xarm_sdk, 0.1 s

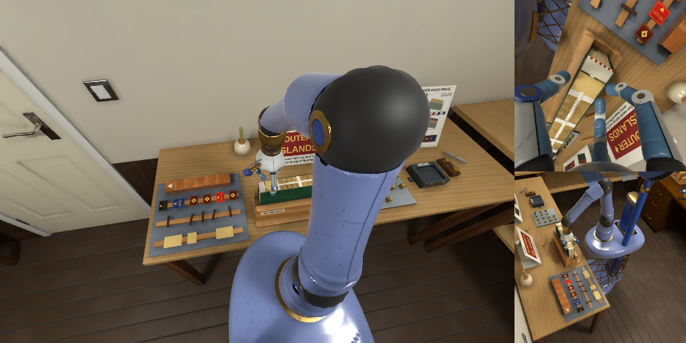R 392 29 1015, -1 0 -100, 100 1 -1, 45, tips 0 -57 147, 15 10 147, -14 8 146. Base. Head -10 54. Camera 12 138 1596, 58 -10 -81, -18 -98 0
arm.set_servo_cartesian([392.4, 29.0, 1015.5, -179.7, 0.2, 90.7])
arm.set_gripper_position(267)
arm.move_thumb(0.0, -56.7, 147.0)
arm.move_index(14.8, 9.9, 147.1)
arm.move_middle(-14.4, 8.0, 146.4)
base.move(0.0, 0.0, 0.0)
head.move(-10.1, 53.9)

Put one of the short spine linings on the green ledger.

arm.set_servo_cartesian([391.6, 29.8, 1021.3, -179.7, 0.2, 90.7])
arm.set_gripper_position(276)
arm.move_thumb(0.0, -56.9, 147.0)
arm.move_index(15.4, 10.1, 147.1)
arm.move_middle(-15.7, 9.4, 147.3)
base.move(0.2, 0.0, 0.0)
